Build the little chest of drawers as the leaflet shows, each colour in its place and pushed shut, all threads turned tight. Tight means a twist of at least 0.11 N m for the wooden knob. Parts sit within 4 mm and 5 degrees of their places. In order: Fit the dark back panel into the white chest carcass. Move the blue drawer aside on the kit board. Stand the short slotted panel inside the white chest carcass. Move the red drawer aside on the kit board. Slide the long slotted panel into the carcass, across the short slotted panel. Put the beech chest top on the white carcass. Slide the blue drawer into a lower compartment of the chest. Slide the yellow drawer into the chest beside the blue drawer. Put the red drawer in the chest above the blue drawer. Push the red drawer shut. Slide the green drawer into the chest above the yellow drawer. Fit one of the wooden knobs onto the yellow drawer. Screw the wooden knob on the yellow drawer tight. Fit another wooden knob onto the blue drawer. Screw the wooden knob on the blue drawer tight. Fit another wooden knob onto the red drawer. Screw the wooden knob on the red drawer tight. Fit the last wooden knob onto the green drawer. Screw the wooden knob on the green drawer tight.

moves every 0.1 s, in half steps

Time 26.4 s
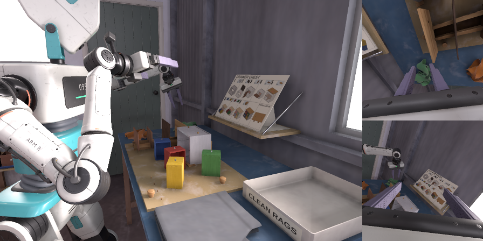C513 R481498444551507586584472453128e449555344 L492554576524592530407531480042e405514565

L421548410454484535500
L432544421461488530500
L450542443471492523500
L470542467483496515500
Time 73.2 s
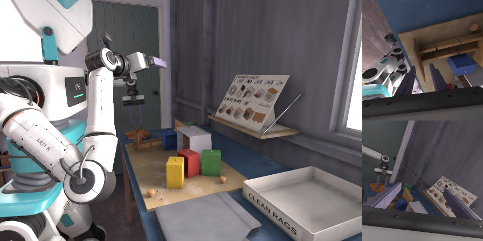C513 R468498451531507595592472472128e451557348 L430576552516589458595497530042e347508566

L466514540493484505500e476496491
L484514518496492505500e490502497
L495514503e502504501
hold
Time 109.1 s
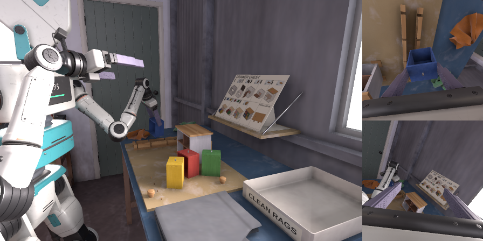C513 R453498431550507586584472453128e414557333 L461574556523589539448478582079e425567483

L505496491518560509500
L505498491521558509500
L506498489522558507500
L506496489524558509500
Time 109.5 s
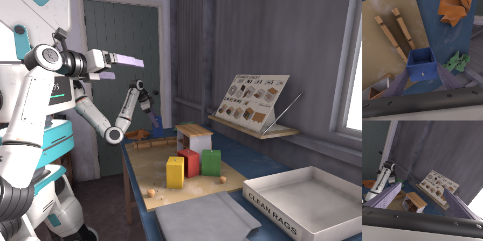C513 R453498431550507586584472453128e414557333 L463573554536585540491461592079e418574485

L505496491527556508500
L505496491529554508500
L504494488529554508500
L504494488531554509500
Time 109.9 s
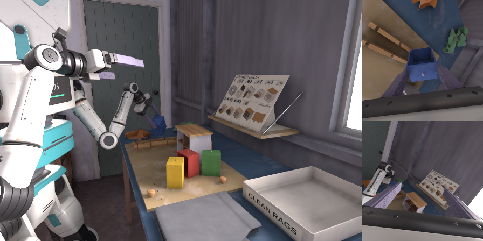C513 R453498431550507586584472453128e414557333 L464572552547578540530443576079e409581489

L506496489534552509500
L506498489534550509500
L504496488537550508500
L504498482538548507500e441526517
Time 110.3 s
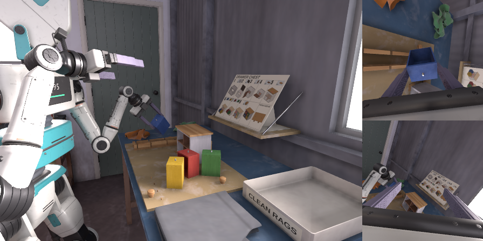C513 R453498431550507586584472453128e414557333 L465572549558571541558429540079e398587495

L504508465539548508500e427526506
L504518447539546508500e410526501
L503528428542544508500e394522493
L504536414542544508500e383516490
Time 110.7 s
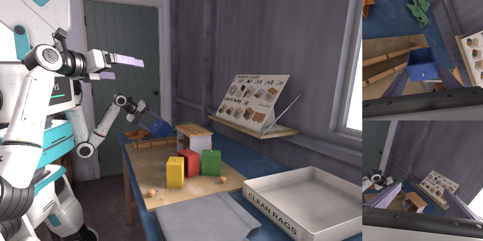C513 R453498431550507586584472453128e415557333 L466577536567562540570428494079e378593495

L503538408545542507500e386504497
L504540411545542507500e394496509
L507540419547540509500e413490521
L510540432548538507500e431486533
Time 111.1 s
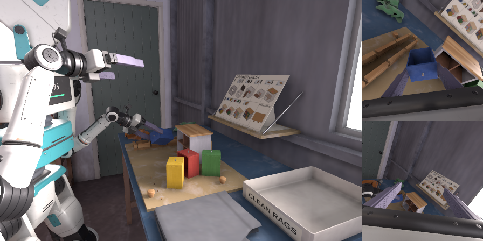C513 R453498431550507586584472453128e414557333 L467585517576552539565444449079e356592496

L514538447549538505500e448486543
L516536460551536507500e465488548
L517536468551534507500e480488548
L519536472551530507500e490488545
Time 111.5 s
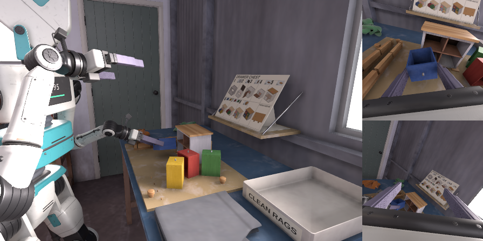C513 R453498431550507586584472453128e415557333 L471594508583542536549474417079e347589505

L521532476546526506500e500492538
L523528480539522502500e508496529
L526522490526516503500e514500521
L524514499516508502500
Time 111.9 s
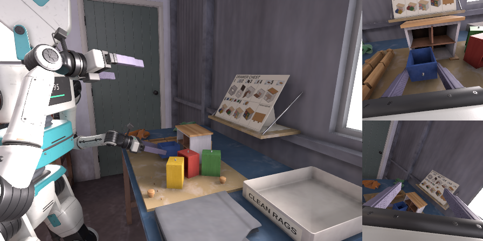C513 R453498431550507586584472453128e415557333 L476599505587535534537499407079e349588511

L518508504
L510504503
hold
L502500501
hold
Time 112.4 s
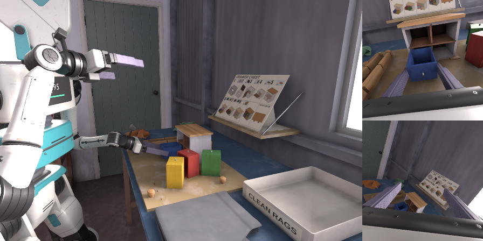C513 R453498431550507586584472453128e415557333 L478600505587535534536500407079e351589512

hold
L500498500501502498500
L503496502
L506496502
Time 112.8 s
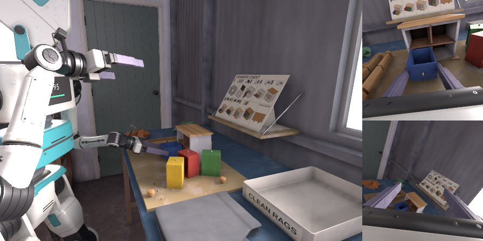C513 R453498431550507586584472453128e415557333 L479600506588534533535501406079e351589513

L509498502
L510500503
L509500505
L508500503
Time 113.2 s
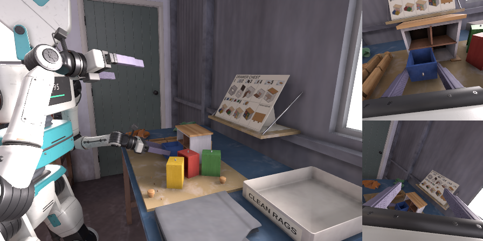C513 R453498431550507586584472453128e415557333 L481600506588534533535501406079e353589513

L508498503
L509498505
hold
hold
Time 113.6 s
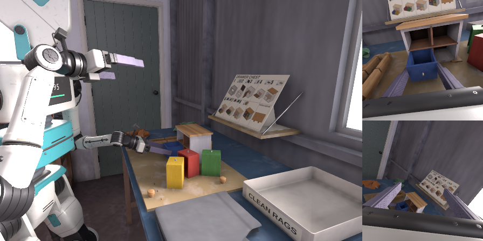C513 R453498431550507586584472453128e415557333 L482600507588534533535501406079e355589513

hold
L497500498
L491500495
L485500493
L484498495
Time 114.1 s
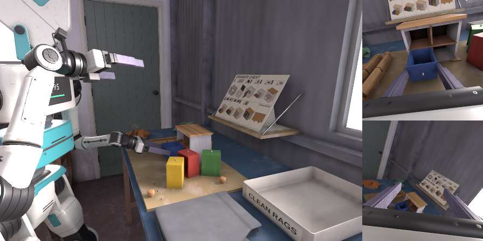C513 R453498431550507586584472453128e415557333 L480600506588534533535501406079e353589513

L485498496
L489500494
hold
L498500499
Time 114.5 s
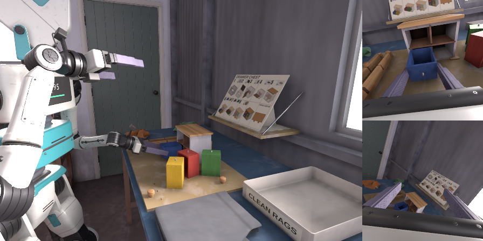C513 R453498431550507586584472453128e415557333 L478600505588534533535501406079e351589513

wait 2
L502500501
L505500504
L509500505
L510500503
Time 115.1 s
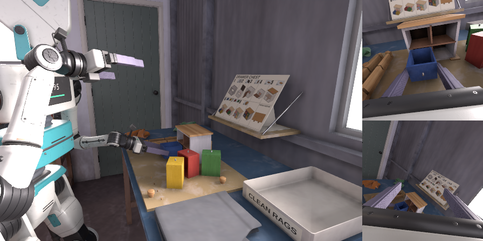C513 R453498431550507586584472453128e415557333 L479600506588534533535501406079e352589513

L510500503
L509500505
L509500505
L508500503
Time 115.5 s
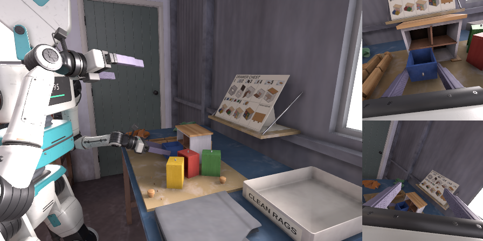C513 R453498431550507586584472453128e415557333 L481600507588534533535501406079e354589514

L506498502
L504498501
hold
L500500500
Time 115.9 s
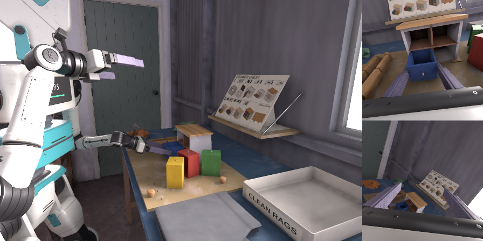C513 R453498431550507586584472453128e415557333 L482600507588534533535501406079e355589514

hold
L503500502
L510500503
L522500507
L536498513
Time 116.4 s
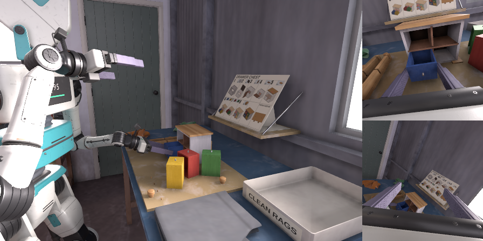C513 R453498431550507586584472453128e415557333 L485600508588534533535501406079e357589514

L545498517
L545500517
L537500514
L525498510
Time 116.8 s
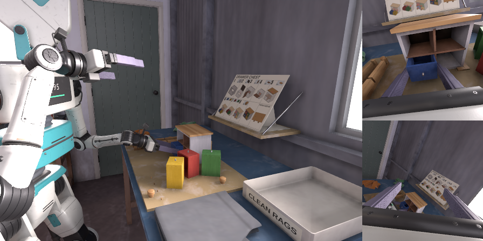C513 R453498431550507586584472453128e415557333 L494600512588534533535501406079e366589516

L515500504500500500514
L506500502
hold
hold
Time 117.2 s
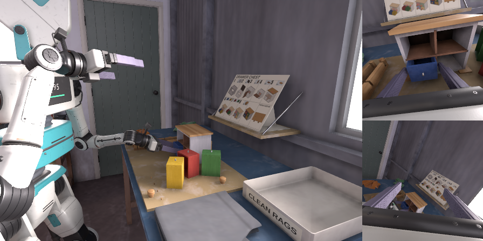C513 R453498431550507586584472453128e415557333 L496600512588534533535501406093e367589516

hold
hold
L487500495
L473500489
L467500487e467502490
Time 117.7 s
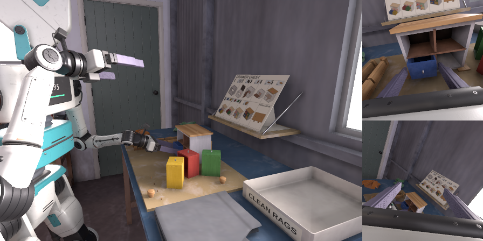C513 R453498431550507586584472453128e415557333 L493600511588534533535501406093e365589516

L470500489
L482498494
hold
hold
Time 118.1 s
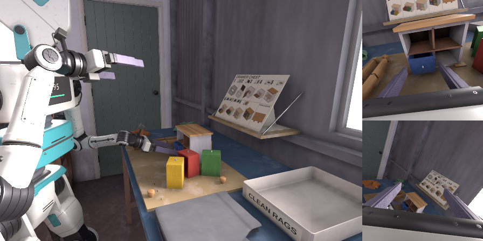C513 R453498431550507586584472453128e415557333 L489600510588534533535501406093e361589515

L500500500500500500460
hold
hold
hold
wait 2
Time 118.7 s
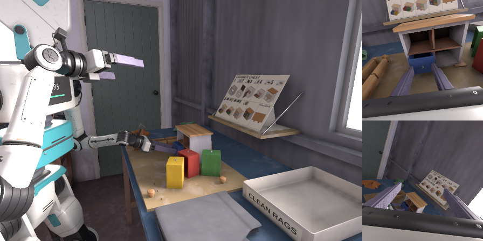C513 R453498431550507586584472453128e415557333 L489600510588534533535501406054e361589515

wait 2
L502500501
L510500503
L522500507
L530500511
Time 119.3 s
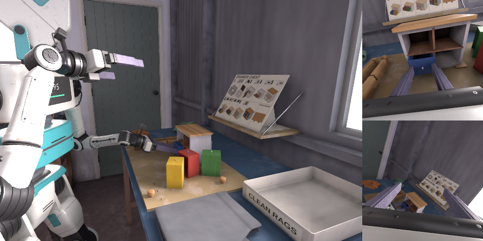C513 R453498431550507586584472453128e415557333 L491600510588534533535501406053e363590515

L533500513
L525500510
L513500505
L506500502
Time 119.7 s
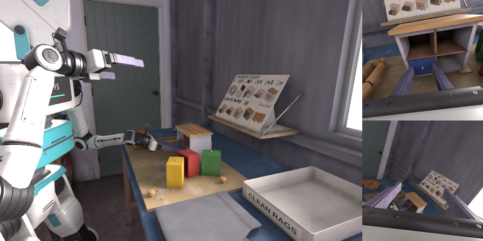C513 R453498431550507586584472453128e415557333 L496600512588534533535501406053e368589516

hold
hold
R500500484 L494498498
R497500465 L487496495
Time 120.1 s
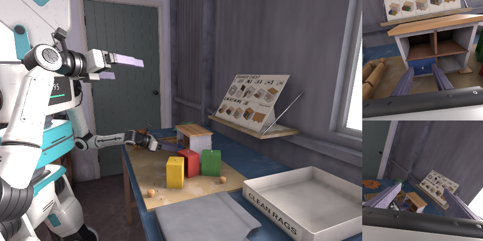C513 R453498430550507586584472453128e414557332 L496600512588534533535501406053e368589516

R496500441 L475492486494498498500
R496500431 L472490481488498499500
R496500453 L483492486e492498504
R498500486 L495498496497498500500e507492523
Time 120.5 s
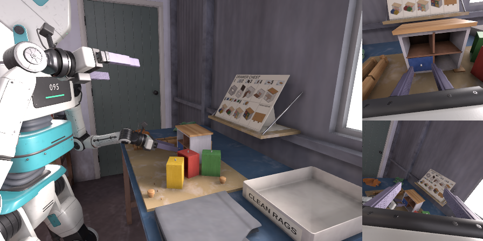C513 R452498417550507586584472453128e406558324 L491598509588535532536496407053e364589515

R502500501 L500500500498500499540e514488534
R500500490 L494496488487496497540e505496514
R498500473 L485490468468492495540
R499500476 L483486456454486494540
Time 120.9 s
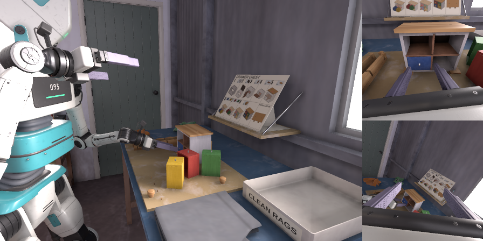C513 R452498415550507586584472453128e403559323 L490597506588537531539484409079e365589517

R500500490 L489484453447484494527
R501500498 L494484449444482494500
L494484449442480496500
L492484448442480496500
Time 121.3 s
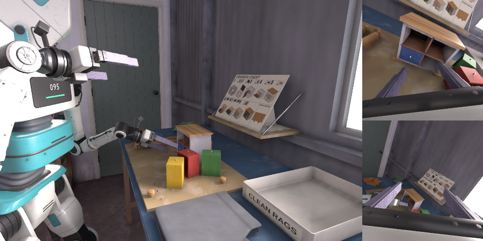C513 R452498413550507586584472453128e403559322 L488593495586545525549447431106e366592502

L494484449444478494500
L494486449444476497500e512504433
L494484449444476497500e524500466
L494484449446476498500e531500489
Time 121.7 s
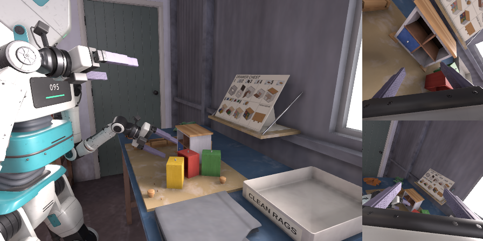C513 R452498413550507586584472453128e403559322 L487590483583552519555422470106e368593489

L494484449444476500500e535498494
L492484448443474501500e536496493
L491484450445472502500e539496492
L494484449446470504500e541494489
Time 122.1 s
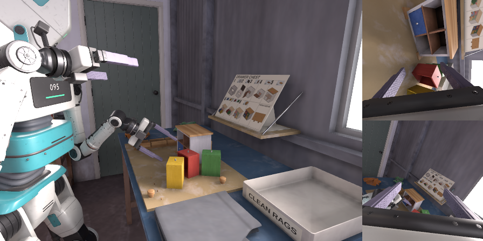C513 R452498413550507586584472453128e403559322 L485586472580559512557419516106e376593488

L494484449448470505500e541492486
L492486448448470505500e540492488
L492486448447468506500e540492488
L493484451448468508500e542490485
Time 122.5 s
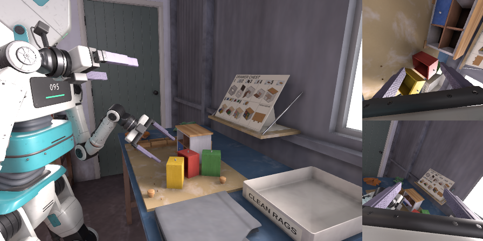C513 R452498413550507586584472453128e403559322 L483583461576565506550436559106e385591485

L491484450448468508500e541488484
L492484448450466509500e535486474
L492484448451466510500e530484468
L494486452453466511500e531484473
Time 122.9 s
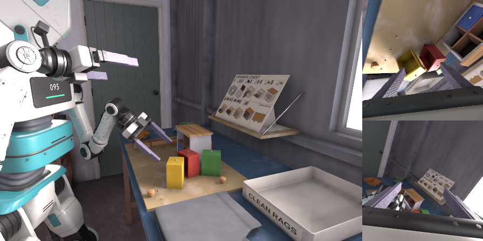C513 R452498413550507586584472453128e403559322 L482580451572570500536463586106e393588479

L496488453456466511500e527484473
L501494460463472509500e513488470
L506502469472478506500e501492470
L509508482483488505500
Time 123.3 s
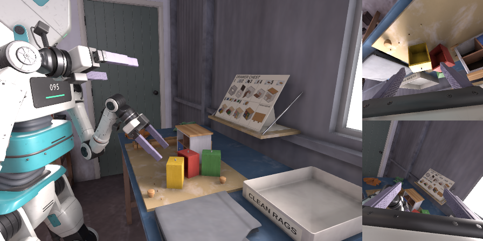C513 R452498413550507586584472453128e403559322 L482578441567574494513496599106e397585473

L509508492493496502500
L507508498497498500500
hold
L500500500
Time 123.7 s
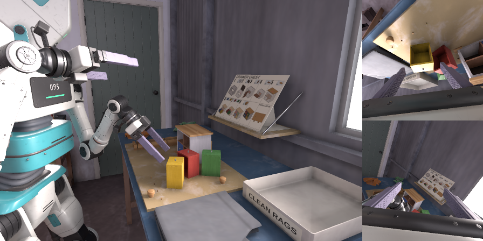C513 R452498413550507586584472453128e403559322 L483579439566574493511500599106e396585472

hold
hold
L503504500
L508510499
L520520498
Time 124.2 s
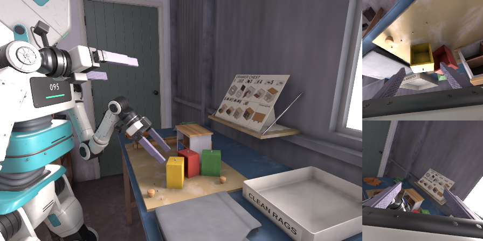C513 R452498413550507586584472453128e403559322 L485581439566574493511500599106e396585472

L528530497
L532534495
L531534493
L524526496
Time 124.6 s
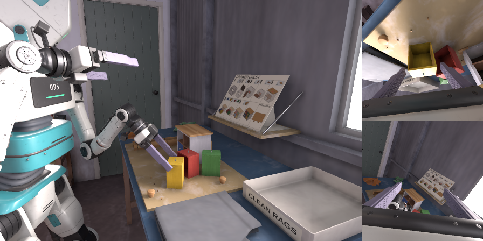C513 R452498413550507586584472453128e403559322 L491588438566575493511500599106e397585473

L514516498501500498466
L508506499
L503504500
hold
